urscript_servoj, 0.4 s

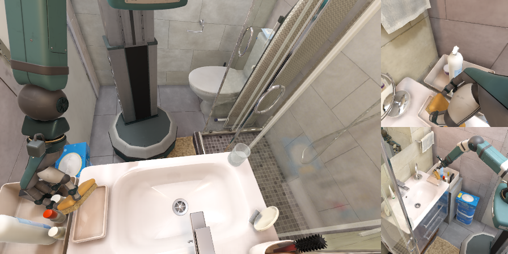R joints 34 68 76 2 81, 663 -365 977, 64 29 -71, -8 -90 -43, 23, tips 17 18 125, 17 69 126, 6 45 63. Torso joints 858. Camera 854 -205 1459, -46 37 -81, 45 88 15
servoj([0.5946, 1.1888, 1.3315, 0.0301, 1.4187])
rq_move(193)
set_thumb([0.017, 0.018, 0.125])
set_index([0.017, 0.069, 0.126])
set_middle([0.006, 0.045, 0.063])
set_torso([0.858])

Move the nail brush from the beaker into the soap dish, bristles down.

servoj([0.6218, 1.2801, 1.1377, 0.2419, 1.4026])
rq_move(234)
set_thumb([0.020, 0.047, 0.117])
set_index([0.019, 0.042, 0.116])
